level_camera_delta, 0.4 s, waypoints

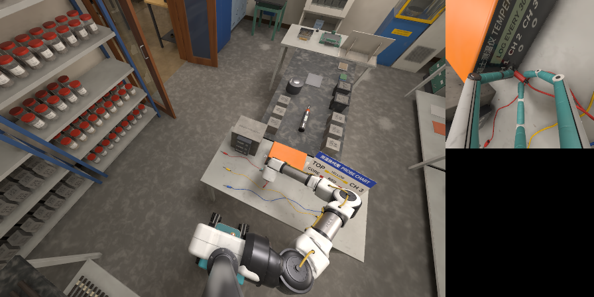R 338 1135 466, 25 84 48, -38 54 -75, 25, tips 0 -22 199, 14 8 199, -13 11 199. Base. Camera 1195, 0 87 49, 100 0 0

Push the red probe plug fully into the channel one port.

R483502467505498499505t500502500i504502500m496501500 B500500500
